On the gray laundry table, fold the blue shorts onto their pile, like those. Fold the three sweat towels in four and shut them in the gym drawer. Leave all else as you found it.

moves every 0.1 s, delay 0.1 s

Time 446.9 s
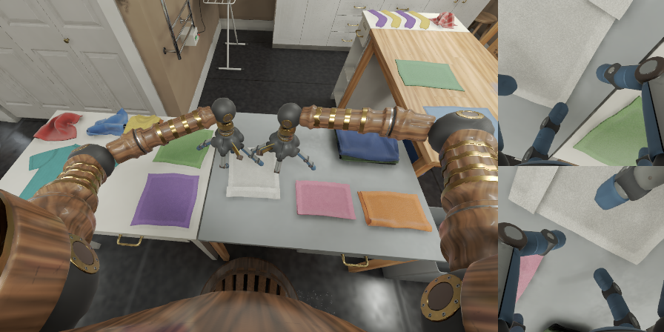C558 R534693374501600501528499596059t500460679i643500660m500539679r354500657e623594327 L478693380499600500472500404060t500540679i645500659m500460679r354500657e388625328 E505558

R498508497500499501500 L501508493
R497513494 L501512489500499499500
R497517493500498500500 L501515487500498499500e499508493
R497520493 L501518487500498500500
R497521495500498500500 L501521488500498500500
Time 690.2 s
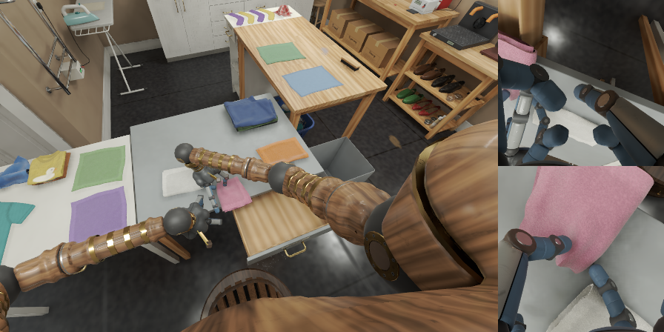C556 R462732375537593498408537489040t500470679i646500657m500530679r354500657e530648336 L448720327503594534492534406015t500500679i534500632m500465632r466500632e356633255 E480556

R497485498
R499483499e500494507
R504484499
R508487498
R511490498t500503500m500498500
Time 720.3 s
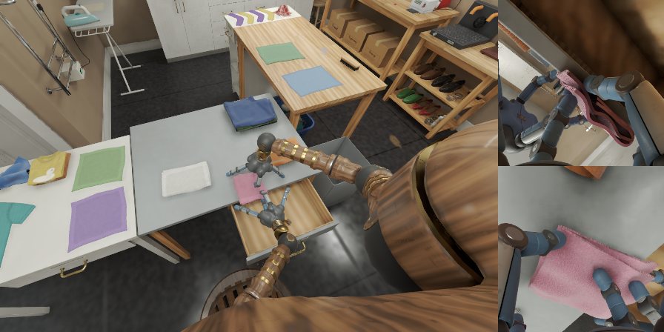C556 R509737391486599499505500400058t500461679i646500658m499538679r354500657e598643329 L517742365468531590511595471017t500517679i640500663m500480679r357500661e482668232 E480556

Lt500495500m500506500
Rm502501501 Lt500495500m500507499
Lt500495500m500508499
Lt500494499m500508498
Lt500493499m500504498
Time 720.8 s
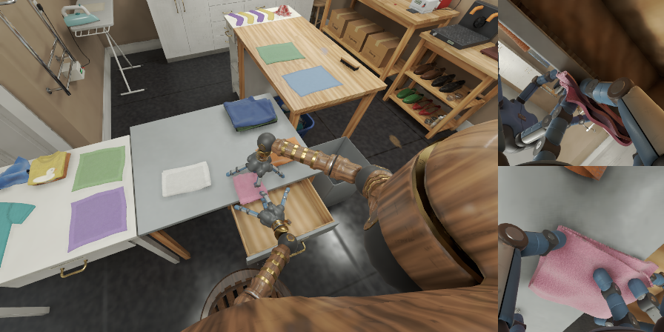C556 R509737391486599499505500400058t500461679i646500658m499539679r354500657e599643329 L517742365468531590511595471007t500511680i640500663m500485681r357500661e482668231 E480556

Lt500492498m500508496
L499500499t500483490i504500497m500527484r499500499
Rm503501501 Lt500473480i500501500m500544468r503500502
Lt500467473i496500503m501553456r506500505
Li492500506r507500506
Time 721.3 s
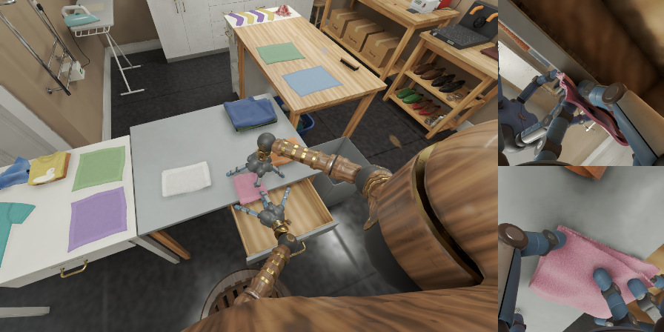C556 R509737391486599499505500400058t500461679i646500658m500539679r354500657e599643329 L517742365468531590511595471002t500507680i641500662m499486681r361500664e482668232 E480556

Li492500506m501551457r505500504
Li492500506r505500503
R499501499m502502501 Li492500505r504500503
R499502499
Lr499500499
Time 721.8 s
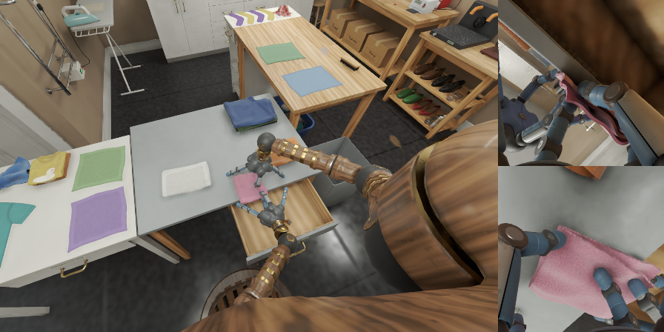C556 R509737391486599499505500400058t500461679i646500658m500538679r354500657e598643330 L517742365468530590510595471002t500507679i630500670m499486681r372500671e482668232 E480556

R500502498 Li495500503
Rm501502501 Li494500503
R499502499
hold
Li496500501r496500497
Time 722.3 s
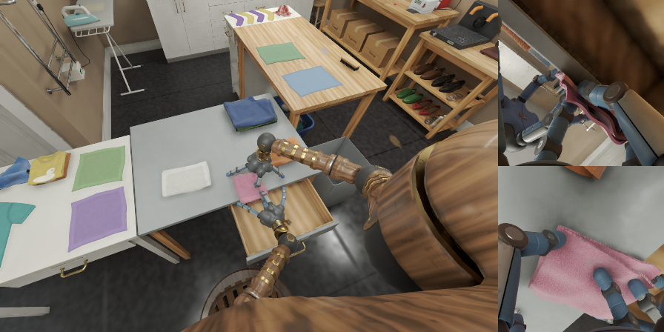C556 R508737391486599499505499400058t500461679i646500658m500538679r354500657e598643330 L517742365468530590510595472002t500507679i621500675m499486681r375500674e482668232 E480556

Li496500502
Rt500502500m501501501 Li496500502
R499502498t500505500m500496501
R500502497t500505500m500495500
R500502496t500505500m500495500
R499502496t500505500m500501500
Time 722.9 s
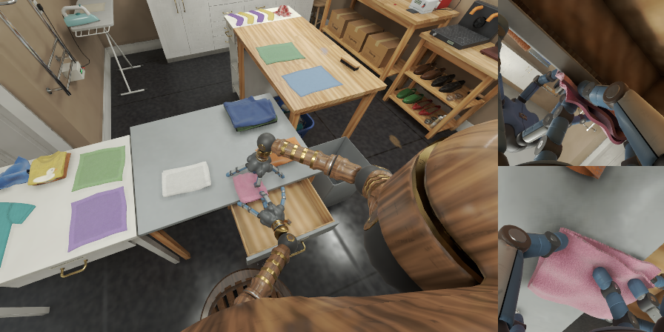C556 R509737390486599499505499400050t500466679i646500658m500536679r354500657e599643329 L517742365468530590510595472002t500507679i616500677m499486681r377500675e482668232 E480556

R499502497t500505500m500502500
R499502497t500506500
R499502496t500505500
R499502495t500505500
R499501495t500506500
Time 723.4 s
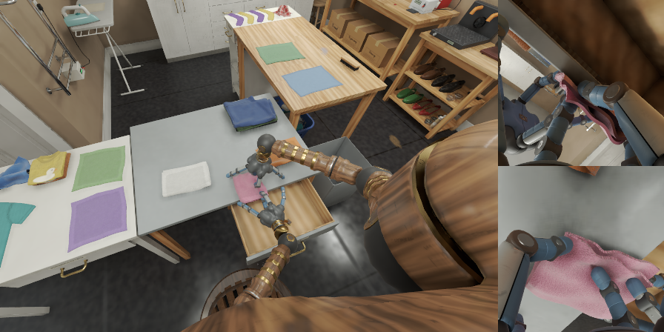C556 R509737389486599499505500400041t500473679i646500658m500534677r354500657e599644329 L517742365468530590510595471002t500507679i616500677m499486681r377500675e482668232 E480556

R499502495t500505500
R499502495t500506500
R499502494t500506500
R499502494t500505500
R499502495t500506500
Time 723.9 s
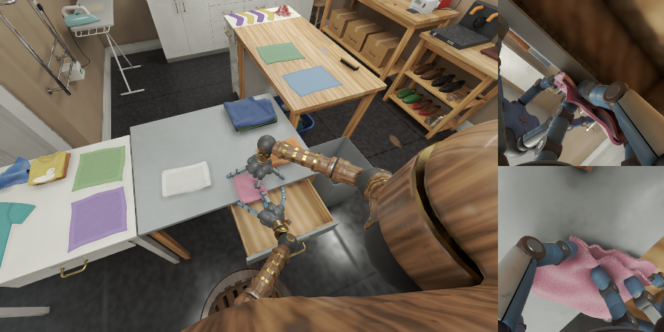C556 R509737388486599499505500400032t500482679i646500658m499533677r354500657e600644328 L517742365468530590511595471002t500508679i616500677m499486681r377500675e482668232 E480556

R499503495t500505500
R499502495t500505500
R500502495t500505500
Rt500505500
R499503497t500505500
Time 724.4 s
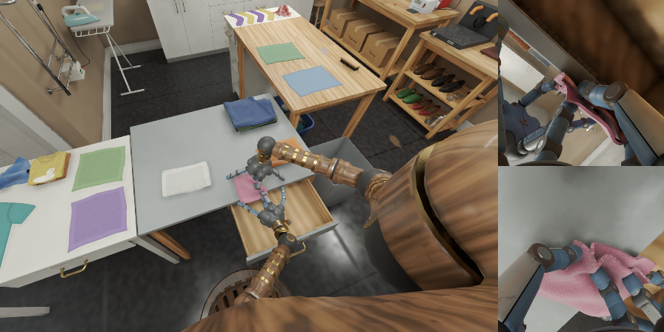C556 R509737387486599499505500400022t500491679i646500658m499533677r354500657e600644327 L517742365468530590511595471002t500508679i616500677m499486681r377500675e482668232 E480556

Rt500506501
Rt500506500m501502501
Rt500514490i496500503m501483493r504500504
Rt500523480i493500506m501467482r507500506
Rt500526476i492500506m500460475r507500506
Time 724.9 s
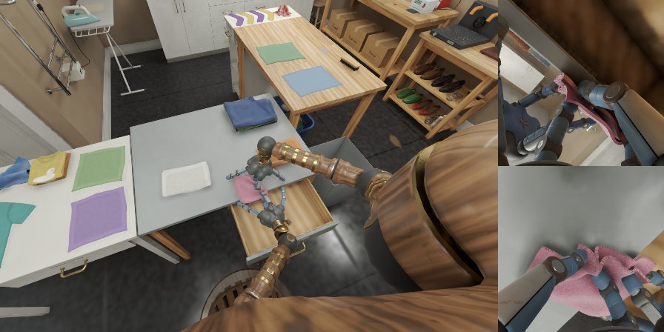C556 R509738386486599499505500400007t500502676i643500660m500529675r356500659e600645327 L517742365468530590511595471002t500508679i616500677m499486681r377500675e482668232 E480556

R500500499t500524480i492500506m500464477r508500506
R500500500i492500506r508500506
Ri492500506m500466478r508500506
Ri492500505r508500505
Ri492500505r508500505
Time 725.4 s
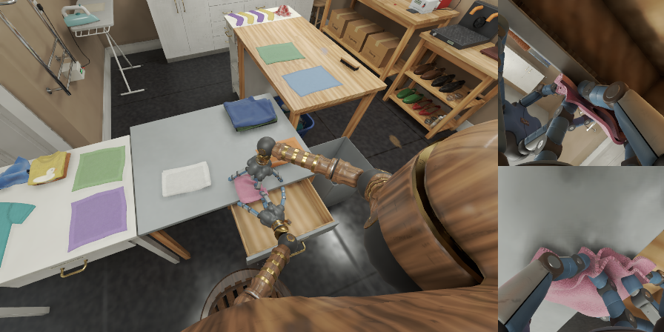C556 R509738386486599499505500400003t500503674i637500665m500526674r367500668e600644327 L517742365468530590511595471002t500508679i616500677m499486681r377500675e482668232 E480556

R499499499i492500505r507500504 L499498499
R499496499i492500505r508500504 L499495498
R499494499500499502500i492500505 L499493498
R499492499i492500505r506500503 L498492498
R499491499i491500505r506500503 L498491498
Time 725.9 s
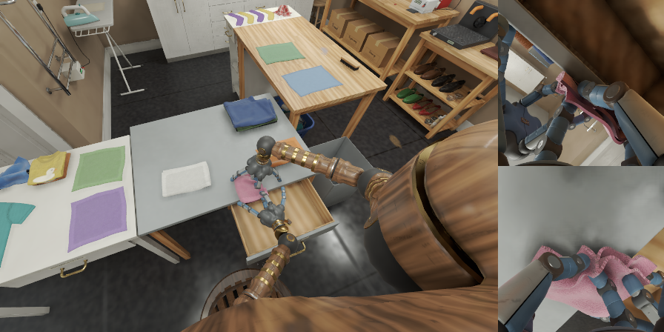C556 R509736386486599499506500400003t500503674i627500671m500525674r379500675e601644327 L517740365468531590511595471001t500508679i616500677m499486681r377500675e481669229 E480556

R498491499t500523481i491500504m500467479 L499491497
R498491499500499501500t500518486i491500504m500474485r505500502 L498490497
R498490499500499502500t500513491i491500504m500481491r506500502 L497489498
R497489500t500508495i493500503m500488495 L497489498
R497489500i497500501r501500500 L497489498
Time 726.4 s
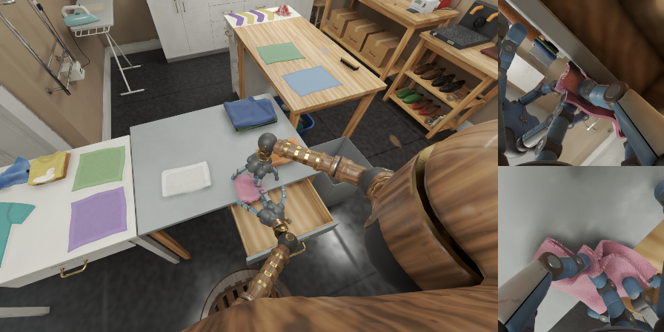C556 R508731386484599499507500400004t500502675i614500678m500526675r387500678e602643327 L516735364468531590511595471001t500508679i616500677m499486681r377500675e478670226 E480556

R496489499500499501500i501500500m500487494r498500499 L496488498
R496489499i503500499 L495488498
R495488499r498500499 L495488497
R494488498 L494488497
R494488497500499501500i501500499r498500500 L493488497
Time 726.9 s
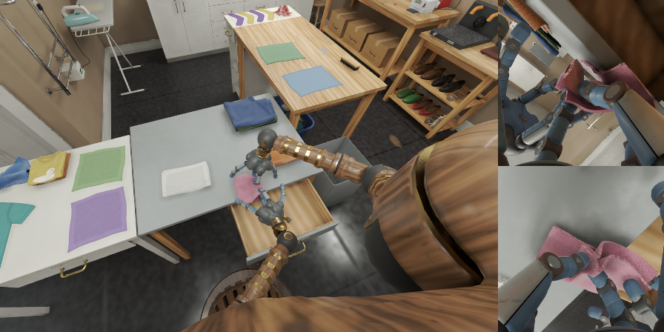C556 R506726387483598499507500400005t500501675i614500678m500526675r386500678e602641328 L514730363468531590511595471001t500508679i616500677m499486681r377500675e475671224 E480556

R493488496t500510494 L492488497
R493488496 L492488497
R492489496500499501500i501500500 L492488496
R491489497t500510494 L491489496e486504501
R490489496m500486493 L490489496e484504502
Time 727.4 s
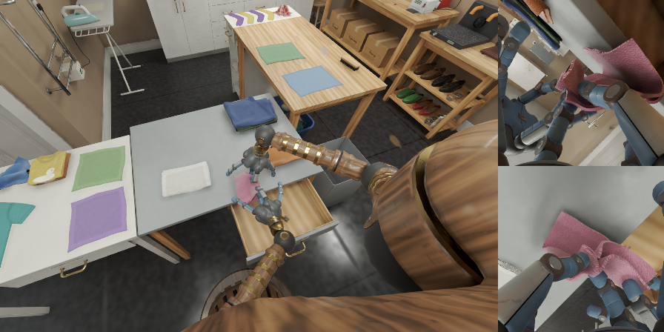C556 R502719385481598498509500400005t500502676i615500677m500526675r384500677e602640330 L510723362469531590511595471001t500508679i616500677m499486681r377500675e466674222 E480556

R490489496500500501500 L489490496e484504502
R489490495t500510494 L489490495e482504504
R489491495500499501500 L488491495e478504507
R488492494 L487492494e473504511
R487494495t500510494m500485493 L486494494e467504518
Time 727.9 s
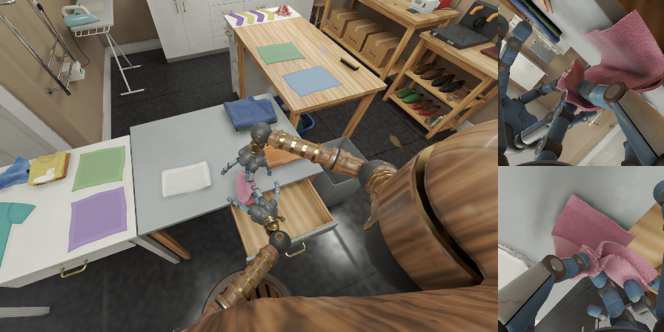C556 R496714383480598498510500400004t500503676i616500677m500527676r384500677e600640332 L504718360469531590511595471001t500508679i616500677m499486681r377500675e452677226 E480556

R487495495 L486494494e463502527
R487495494 L486493495e461499531
R487495494t500511494 L483495495500499501500e465497528
R487496494 L487496494
R488496494m500484492 L486497494
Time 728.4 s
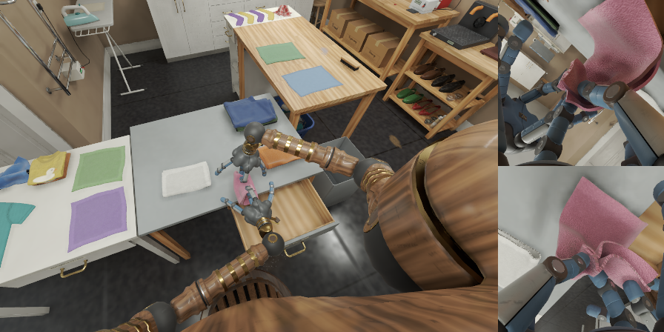C556 R490712381479598498510500400004t500503677i615500677m500527676r384500677e597640334 L499715358469530590510595471001t500508679i616500677m499486681r378500675e435676239 E480556

R488497494t500511494 L486498494
R487498494 L487498494
R487499494 L488499494
R488500495t500511493m500482491 L488500495
R489501495 L488501495
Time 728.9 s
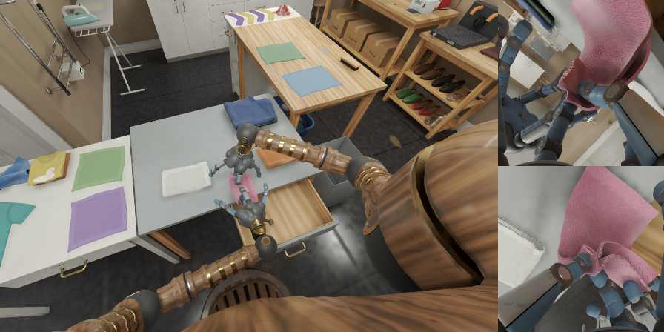C556 R483711378480598498510500401004t500504677i615500677m500528677r384500677e591641336 L491715355468530590510595471001t500508679i616500677m499486681r378500675e422674246 E480556

R490502495 L489502495
R490502495 L489502495
R490502495 L490503495
R492503496 L492504496
R493505497 L493505497
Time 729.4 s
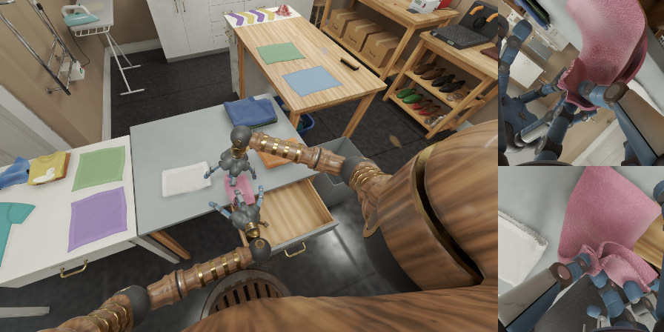C556 R478713377479598498510500401004t500504677i615500677m500528677r384500677e588642337 L486716353468530590510595471001t500508679i616500677m499486681r378500675e416673247 E480556

R494505497 L494505497
R495506497 L495506497
R496506497 L496506497
R497506497 L497505498
R498503498 L498503499
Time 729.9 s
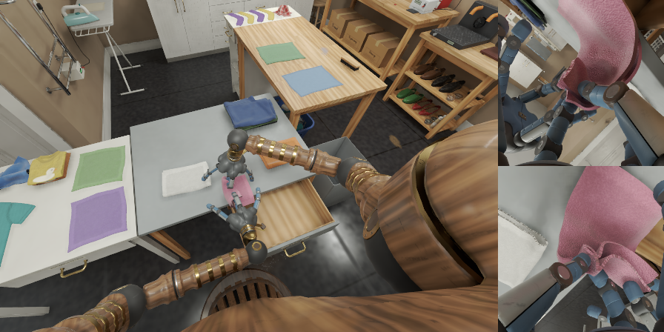C556 R475716376480598498510500401004t500504677i615500677m500528677r384500677e586644337 L483720352468530590510595471001t500508679i616500677m499486681r378500675e414672248 E480556

L499501499
hold
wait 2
R500501499 L500501499
R500504499501500499500 L500503499
R500505499 L500505499
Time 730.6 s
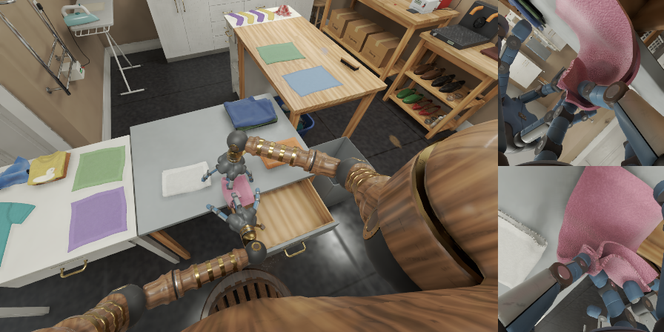C556 R475717375479598498510500400004t500504677i615500677m500528677r384500677e585644337 L483721352468531590510595471001t500508679i616500677m499486681r378500675e414672248 E480556

R501505500500499498500 L501505499
R501505500500499498500 L502505499
R501505500 L501505499
R501506499501500499500 L501506499
R502506500501500498500 L502506500
